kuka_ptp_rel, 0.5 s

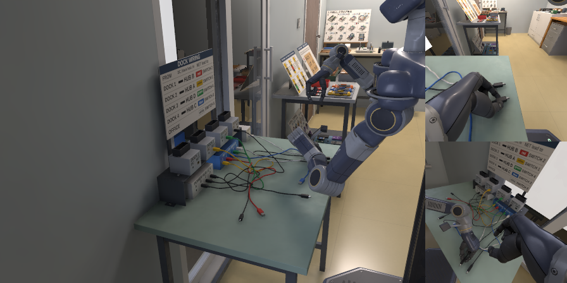R joints 84 63 -49 109 100 -100 3, 364 -300 274, -16 34 -93, 91 42 0, 15, tips 15 26 124, 16 68 125, 7 44 74, -10 41 66, -21 39 60. L joints -17 35 -45 68 65 -65 -10, 300 -229 14, -55 -18 -82, -31 95 0, 0, tips 16 -35 124, 16 -55 126, 7 -45 63, -10 -43 56, -22 -42 51. Torso joints 551. Base. Camera 113 1240 714, 42 -83 -38, -90 -43 -6

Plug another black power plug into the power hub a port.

R: PTP_REL {A1 -0.03, A2 0.05, A3 0.02, A4 0.12, A5 0.02, A6 0.02, A7 0.15}
R: GRIP(15.1)
L: PTP_REL {A1 -5.11, A2 -4.37, A3 13.03, A4 4.30, A5 -7.50, A6 -6.12, A7 -0.15}
L: GRIP(0.0)
L: SET_thumb({thumb_x -0.3, thumb_y 1.3, thumb_z 1.0})
L: SET_index({index_x -0.3, index_y -0.8, index_z 1.1})
